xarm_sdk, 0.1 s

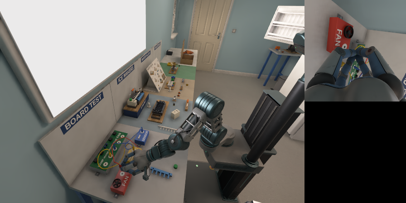R 660 316 107, 80 12 -59, 53 -60 60, 4, tips 0 -10 157, 14 0 159, 0 13 160, -11 0 158. Base. Camera 482 713 824, 8 -82 -57, -99 -11 2
arm.set_servo_cartesian([659.7, 315.8, 106.6, 134.2, -33.0, 70.4])
arm.set_gripper_position(19)
arm.move_thumb(0.0, -9.6, 157.2)
arm.move_index(14.2, 0.0, 159.5)
arm.move_middle(0.0, 13.0, 159.6)
arm.move_ring(-11.4, 0.0, 157.7)
base.move(0.0, 0.0, 0.0)

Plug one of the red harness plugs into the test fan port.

arm.set_servo_cartesian([659.5, 315.4, 93.8, 134.8, -32.9, 70.4])
arm.set_gripper_position(0)
arm.move_thumb(0.0, -6.0, 155.6)
arm.move_index(5.3, 0.0, 154.7)
arm.move_middle(0.0, 3.3, 155.0)
arm.move_ring(-6.2, 0.0, 155.0)
